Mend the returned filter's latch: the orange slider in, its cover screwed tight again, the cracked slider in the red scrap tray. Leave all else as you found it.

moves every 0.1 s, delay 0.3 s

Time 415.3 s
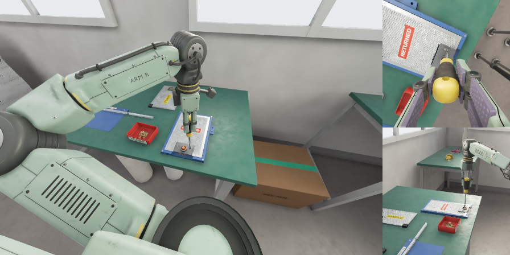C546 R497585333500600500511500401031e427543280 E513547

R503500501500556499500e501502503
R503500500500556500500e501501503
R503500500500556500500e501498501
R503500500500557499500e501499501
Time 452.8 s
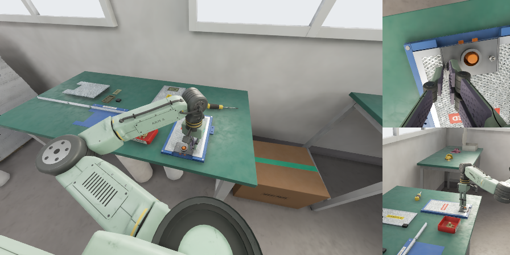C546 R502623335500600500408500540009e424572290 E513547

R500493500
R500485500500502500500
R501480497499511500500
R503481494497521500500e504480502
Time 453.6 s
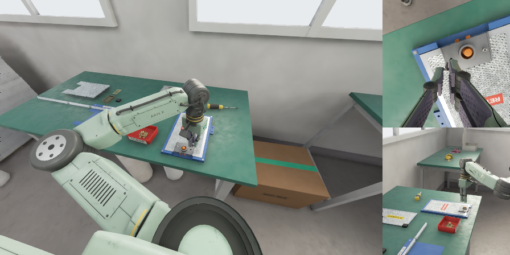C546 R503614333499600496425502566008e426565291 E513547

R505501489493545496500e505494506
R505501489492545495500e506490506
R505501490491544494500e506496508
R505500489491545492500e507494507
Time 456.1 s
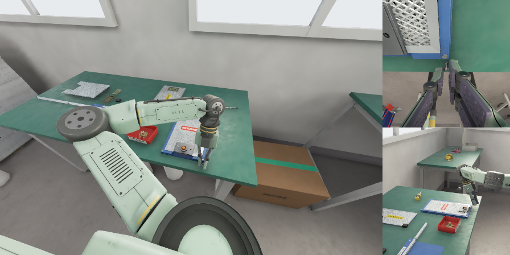C546 R511624314490591459597500476008e436560303 E513547

R500499503
R500498502
R501498502
R501498503
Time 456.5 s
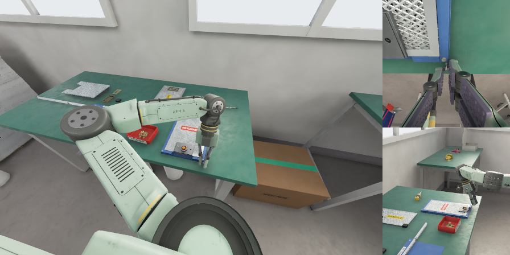C546 R512624316489591459597500476008e436561304 E513547

R501498504
R501498504
R501499504
R501499504
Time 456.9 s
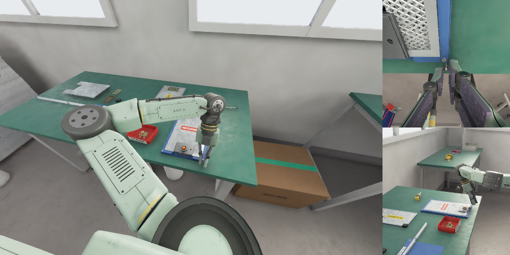C546 R512624316489590459597500476009e437560305 E513547

R501500504
R501500504
hold
hold
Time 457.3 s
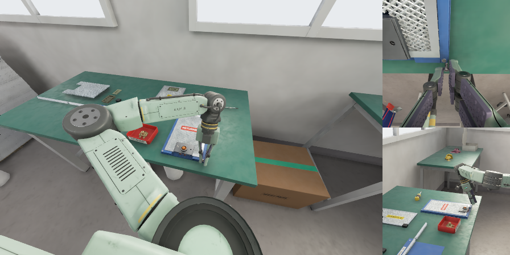C546 R513623318489590459597500476009e437560305 E513547

hold
hold
R500500502
R500500503
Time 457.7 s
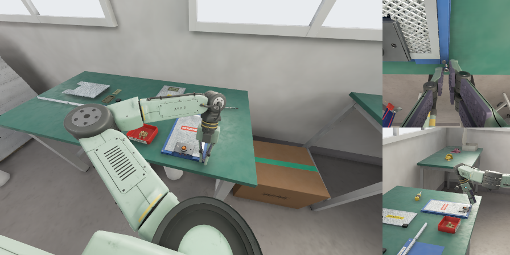C546 R513623318489590459597500476008e437560306 E513547

R500500503
R500500503
hold
hold
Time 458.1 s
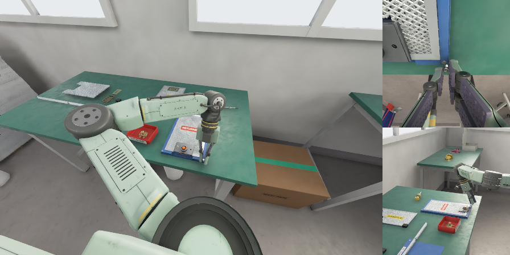C546 R513623319490590459597500476008e438560306 E513547

hold
R500495499e498494497
R499489498501499500500e498490495
R497483500503495502500e497486492
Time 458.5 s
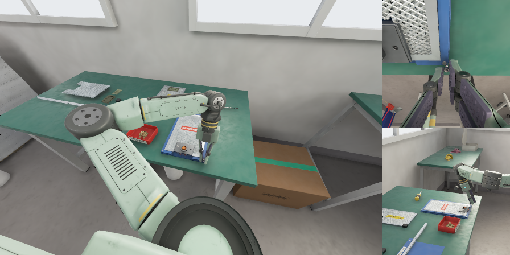C546 R513623319489590459597500476008e438561306 E513547

R495480504505489504500e496482489
R492486508509480506500e493478483
R489495510513472507500e491477477
R488500512514468507500e489486477
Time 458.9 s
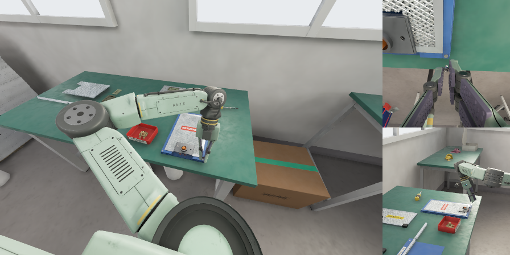C546 R512616319490592462599504484008e437554303 E513547

R488500513514467506500e487499480
R488499513513466504500e487499479
R487500512513466503500e486506480
R487500512513466502500e486506479
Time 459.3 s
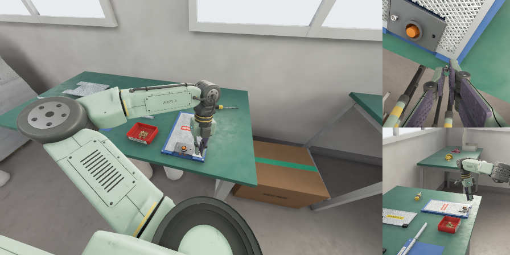C546 R507615324495597478594512532008e432549293 E513547

R489501512512467500500
R492503509509476500500
R495507505505487499500
R497511502502494499500
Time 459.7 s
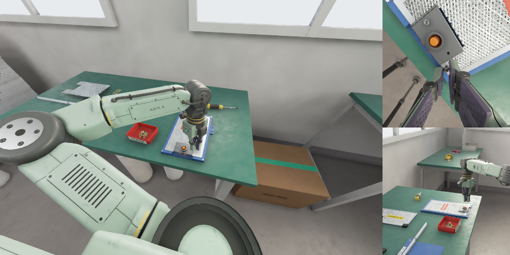C546 R501615330499600496565504575008e426550284 E513547

R499512501
R500507500
hold
hold
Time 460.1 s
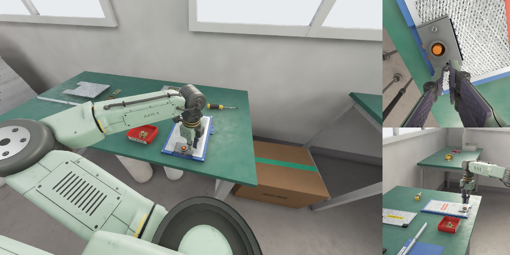C546 R500619331500600500555500583008e424551282 E513547

hold
R501501500
R501502500
R501502500
R500502500
R500502500
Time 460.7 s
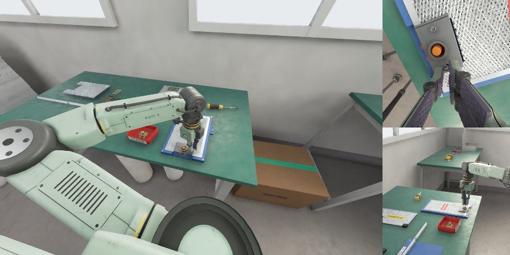C546 R500620331500600500555500583008e424552282 E513547

R500502500
R500502500e501497500
hold
hold
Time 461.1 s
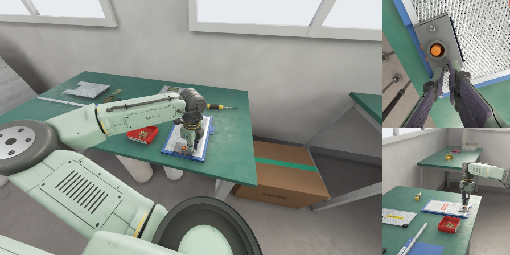C546 R500621331500600500556500583008e424552282 E513547

hold
R500500500
R500501500
R500502500
R500502500
R500502500
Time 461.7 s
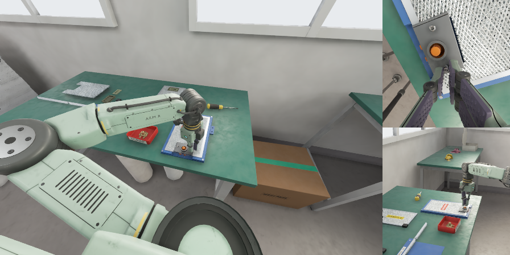C546 R500621331500600500556500583008e425552282 E513547

R500502500
hold
R500501500
hold
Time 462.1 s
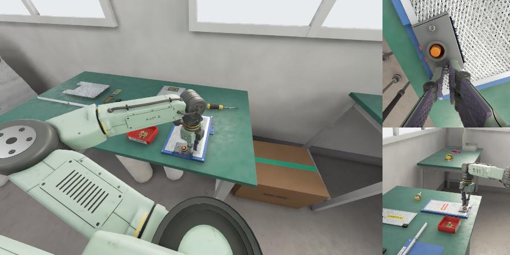C546 R500622331500600500556500583008e424552282 E513547

R500500499500500500503
R500500500500500500497
R500500500
R500500500500500500496
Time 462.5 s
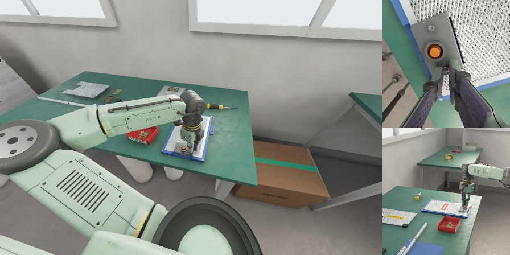C546 R500623331500600500556500583008e424552282 E513547

hold
hold
R500500500500500500508
hold
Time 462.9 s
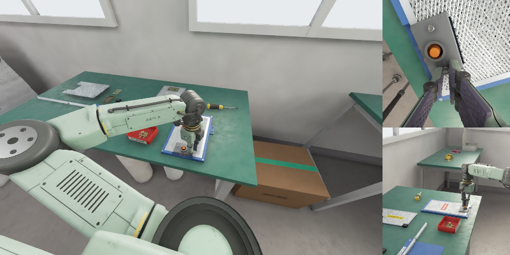C546 R500623331500600500556500583008e424552282 E513547

hold
hold
R500496500
R500489500
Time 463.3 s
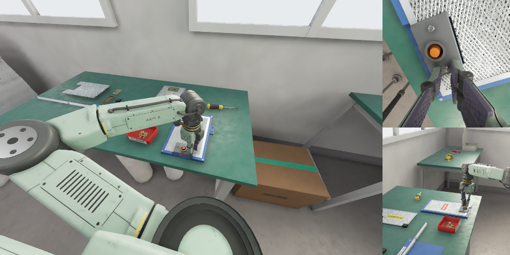C546 R500623331500600500556500583016e424552282 E513547

R500484500
R500483500
R500487500
hold
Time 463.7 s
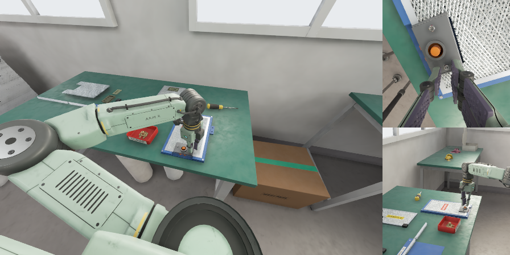C546 R500619331500600500556500583016e425551282 E513547

R500499500
hold
hold
R494500501500494500525e500496495
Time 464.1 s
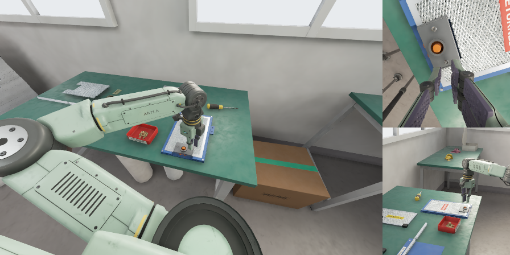C546 R500615331500600500556500583016e425550281 E513547

R489500502500488500500e500493491
R486500502500486500500
R486500502500485500500
R486501503500484500500e494507492
R487503502500486500500e493516495
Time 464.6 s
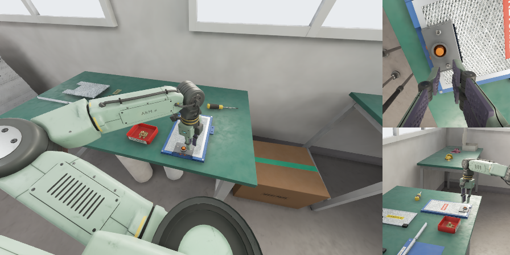C546 R497615332500600500546500589027e424548278 E513547

R492508502500491500500e495515499
R497513501
R500516500
R500515499
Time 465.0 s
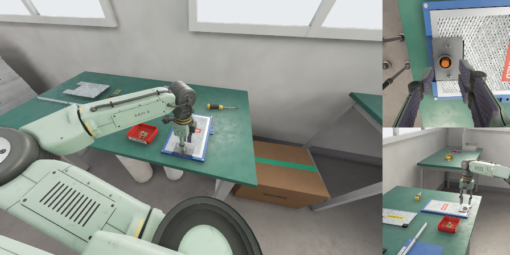C546 R492616333500600500527500596041e422551275 E513547

R500509500
hold
hold
R500499500500500500484
